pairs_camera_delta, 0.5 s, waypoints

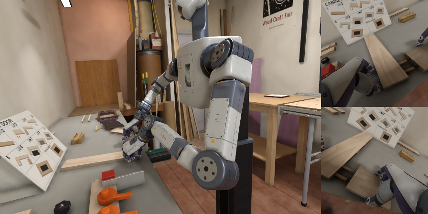R -177 207 981, 11 99 2, -98 11 -18, 50, tips 15 2 125, 15 90 126, 7 45 63, -10 42 56, -22 41 51. L -133 245 779, 1 87 50, 98 -11 18, 19, tips 15 -23 124, 15 -70 125, 6 -44 74, -10 -40 66, -22 -39 60. Base. Camera 386, -8 -98 -18

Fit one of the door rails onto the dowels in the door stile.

R: position x=+2 y=+3 z=-14 rotation rx=+0.4 ry=+0.8 rz=+0.7 grip=-15 thumb thumb_x=+1 thumb_y=+33 thumb_z=-3 index index_x=+2 index_y=-32 index_z=-4 middle middle_x=+0 middle_y=+0 middle_z=+0 ring ring_x=+0 ring_y=+0 ring_z=+0 little little_x=+0 little_y=+0 little_z=+0 | L: position x=+0 y=+1 z=+1 rotation rx=+0.0 ry=+0.0 rz=+0.1 grip=+1 thumb thumb_x=-1 thumb_y=+1 thumb_z=+1 index index_x=+0 index_y=+0 index_z=+0 middle middle_x=+0 middle_y=+0 middle_z=+0 ring ring_x=+0 ring_y=+0 ring_z=+0 little little_x=+0 little_y=+0 little_z=+0 | base forward=+0 left=+0 turn_left=+0.0
